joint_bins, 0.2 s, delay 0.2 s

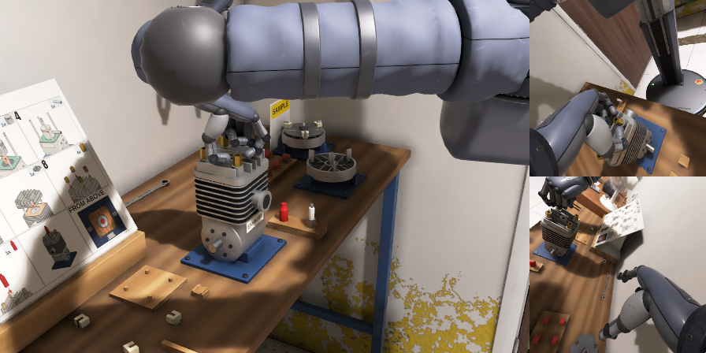R joints 107 57 -112 75 130 -61 -54, 600 -327 1092, 0 0 -100, 48 88 0, 96, tips 15 -12 123, 24 104 125, 7 106 125, -10 40 66, -21 39 59. L joints 90 22 -101 86 129 -73 -86, 446 11 1001, 0 -1 -100, 76 65 -1, 13, tips 18 -27 106, 17 -67 108, 7 -43 69, -10 -41 60, -22 -40 54. Torso joints 751. Base. Camera 176 841 1380, 24 -88 -42, -97 -25 -1

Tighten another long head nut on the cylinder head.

127 128 128 129 128 129 128 255 128 128 128 128 128 128 128 128 128 128 128 128 128 128 128 128 135 126 137 125 143 146 34 128 128 128 128 128 128 128 128 128 128 128 129 128 128 129 130 128 128 128
